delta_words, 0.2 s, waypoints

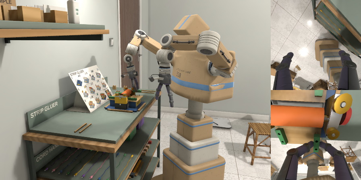R 6 423 1702, 25 97 -7, 29 -1 96, 10, tips 0 -12 146, 0 15 146. L 147 359 1204, 0 100 0, -42 0 91, 126, tips 0 75 146, 0 -74 147. Base. Camera 1354, 0 24 97, 100 1 0

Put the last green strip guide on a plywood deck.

R down 4 tipaway 0 close 10t500512495i500481492 L right 0 tipaway 0 B500500500
